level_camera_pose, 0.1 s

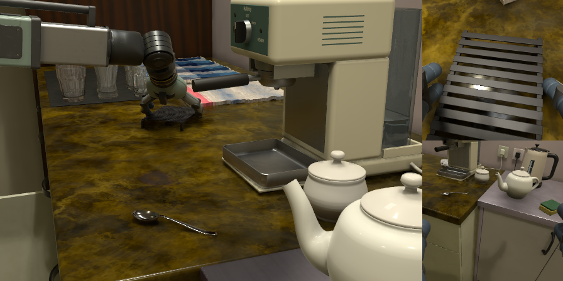R -309 122 252, 80 18 57, 59 -18 -78, 126, tips 0 -75 146, 12 74 147, -12 74 147. L -94 286 1191, 6 68 73, 98 8 -16, 103, tips 0 61 146, 12 -60 147, -12 -60 147. Camera 314, 0 29 96, 100 1 0
R423530313580518557559482422126t500500500i500500500m500500500 L476572548506568573598508484103t500500500i500500500m500500500

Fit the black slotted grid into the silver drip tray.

L476571548506568573598508484101t500497500i500501500m500501500
